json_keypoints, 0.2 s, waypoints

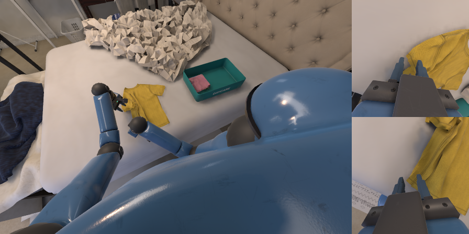R 445 67 59, 40 21 -89, 56 -82 6, 34. L 646 101 59, 14 -12 -98, 66 -73 18, 34. Base. Camera 88 -29 735, 42 -22 -88, -45 -89 0
{"right": {"points": [397.2, 41.8, 166.6, 429.9, 89.0, 57.8, 460.5, 44.2, 61.1]}, "left": {"points": [629.1, 115.4, 177.4, 664.3, 81.6, 64.5, 628.6, 121.2, 54.5]}, "base": [0.0, 0.0, 0.000]}

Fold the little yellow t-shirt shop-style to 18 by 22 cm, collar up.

{"right": {"points": [394.4, 48.0, 160.9, 426.6, 95.5, 52.0, 456.8, 50.4, 54.9]}, "left": {"points": [630.2, 114.2, 171.7, 664.6, 79.7, 58.8, 627.0, 117.4, 48.8]}, "base": [-0.7, -0.8, 0.000]}
